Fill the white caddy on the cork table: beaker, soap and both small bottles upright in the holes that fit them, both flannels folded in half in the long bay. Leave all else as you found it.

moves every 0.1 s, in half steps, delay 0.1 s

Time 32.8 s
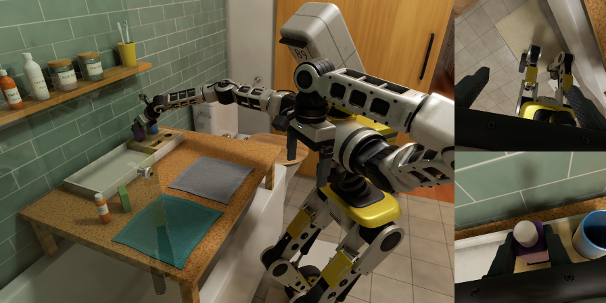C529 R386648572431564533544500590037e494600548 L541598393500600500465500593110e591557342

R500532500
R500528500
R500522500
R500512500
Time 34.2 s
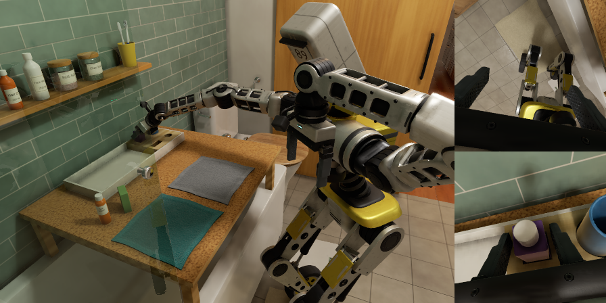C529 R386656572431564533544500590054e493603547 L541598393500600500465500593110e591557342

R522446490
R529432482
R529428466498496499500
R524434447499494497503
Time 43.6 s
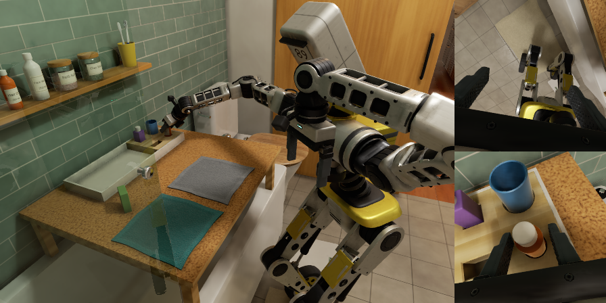C529 R418655584442571541558500582050e520602571 L541598393500600500465500593110e591557342

R519448488
R523432481
R521426468501498498500
R513434450501494498507
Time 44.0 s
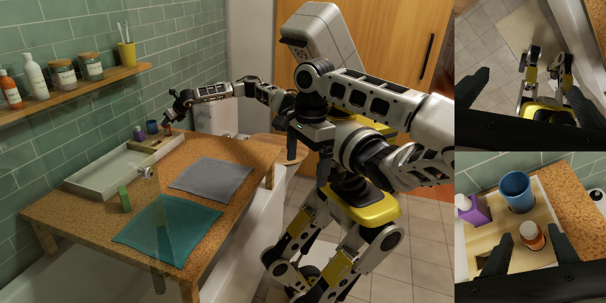C529 R422645581442571540558500582050e525603573 L541598393500600500465500593110e591557342

R497456417499486497500
R485476387499480495512
R478494371498470492500
R477504369498462492507e460474474
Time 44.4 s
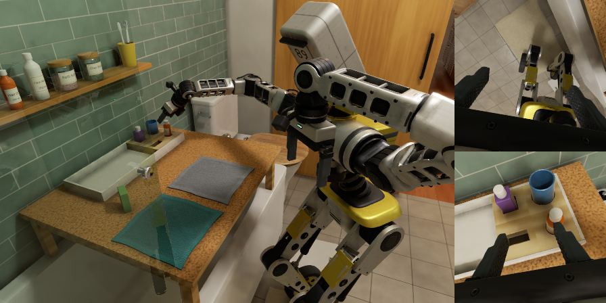C529 R422634564440572535549499587064e522601571 L541598393500600500465500593110e591557342

R478510367499458490500e456472472
R478512367499456490506e451468465
R479516365498456487500e451476462
R478514367499458490506e445474452
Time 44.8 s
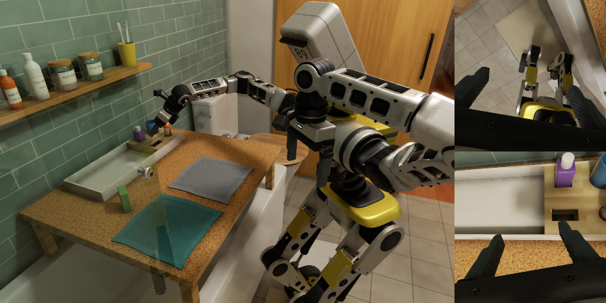C529 R417636535438577515521497598077e512595565 L541598393500600500464500593110e591557342

R479518365499458490500
R480514368499458490507
R482518369497458489500
R482520369499458490500
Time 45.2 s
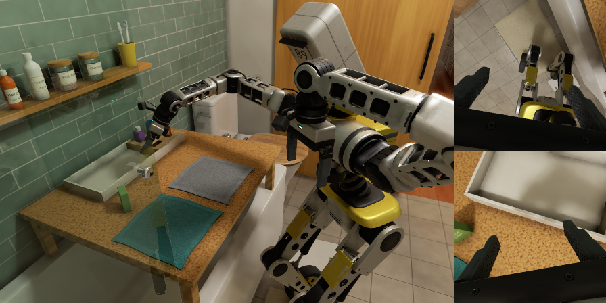C529 R413639505443582496489497599090e500590553 L541598393500600500465500593110e591557342

R482524369501462491500
R481526373500470493500
R483528386500480496500
R485526403501486498503
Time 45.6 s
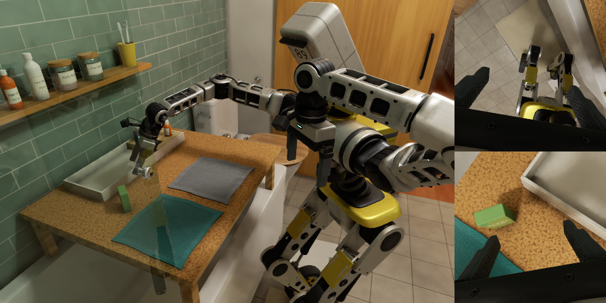C529 R409645477452586481462499592090e488591535 L541598393500600500465500593110e591557342

R489520431500490500500e480504442
R494512459500494500500
R498504483
R500502496
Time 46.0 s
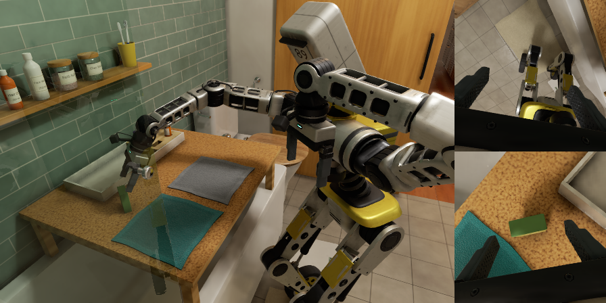C529 R406649461455586478454499589093e483592522 L541598393500600500465500594110e591557342

hold
hold
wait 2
R497512498498500499497
R490524497498498499489
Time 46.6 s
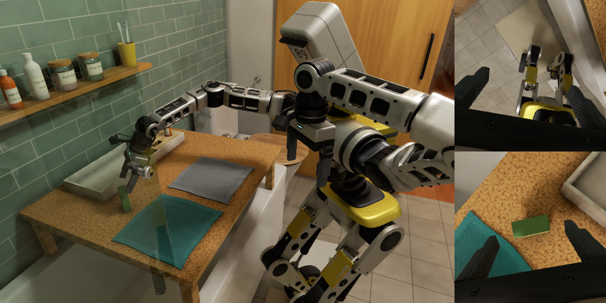C529 R406649460455586478454499589093e483592522 L541598393500600500465500593110e591557342

R483538493
R480544491500498500492
R484540491
R488528493
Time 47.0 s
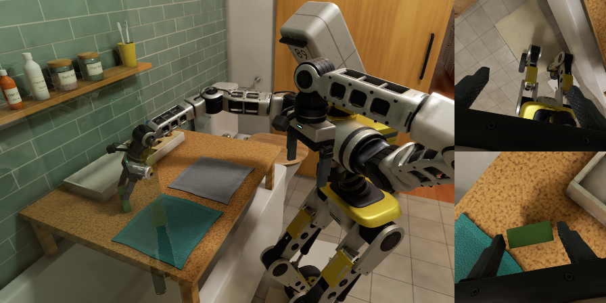C529 R403658459456587476453500588074e482597518 L541598393500600500465500593110e591557342

R493514496
hold
hold
hold
R500498500500500500476
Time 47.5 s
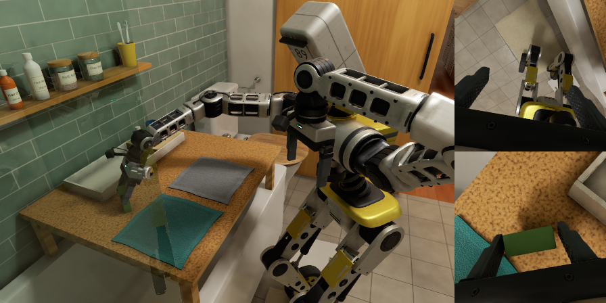C529 R401661458456587476453500588074e481600515 L541598393500600500465500593110e591557342

hold
R500500500
hold
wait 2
R500486500
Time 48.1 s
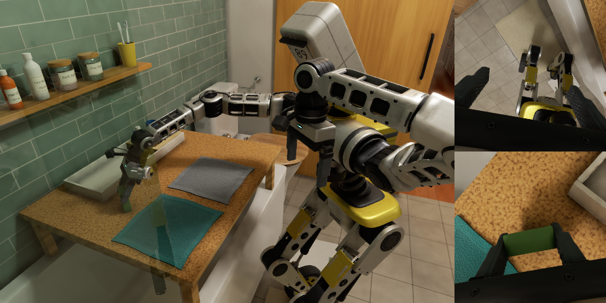C529 R401661458456587476453500588058e481600515 L541598393500600500465500593110e591557342

R500470507500502500500
R502452529500506500500
R503444558500512500500
R504450584500514500500
